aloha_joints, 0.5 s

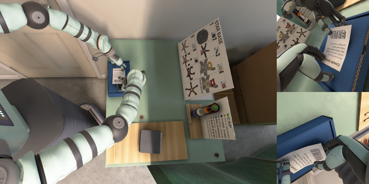R joints 58 22 -80 47 130 -79 158, 461 -57 96, 0 83 -56, -53 -47 -71, 26, tips 12 21 105, 18 58 105, 3 61 105. L joints 76 11 -133 44 17 23 77, 516 21 78, 1 -1 -100, -39 92 -2, 45, tips 12 -11 104, 18 -69 105, 4 -68 105. Torso joints 422. Base. Camera 310 -326 930, 22 17 -96, 76 -64 7
[1.319, 0.192, -2.326, 0.760, 0.290, 0.397, 1.342, 0.56, 0.012, -0.011, 0.104, 0.018, -0.069, 0.105, 0.004, -0.068, 0.105, 1.005, 0.391, -1.389, 0.816, 2.273, -1.379, 2.758, 0.32, 0.012, 0.021, 0.105, 0.018, 0.058, 0.105, 0.003, 0.061, 0.105, 0.422, 0.000, 0.000, 0.000]

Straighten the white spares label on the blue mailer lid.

[1.311, 0.169, -2.354, 0.726, 0.285, 0.415, 1.363, 0.60, 0.012, -0.011, 0.105, 0.018, -0.071, 0.106, 0.003, -0.073, 0.107, 0.982, 0.494, -1.396, 0.972, 2.248, -1.352, 2.779, 0.30, 0.013, 0.020, 0.105, 0.018, 0.058, 0.105, 0.003, 0.058, 0.105, 0.421, 0.000, 0.000, 0.000]
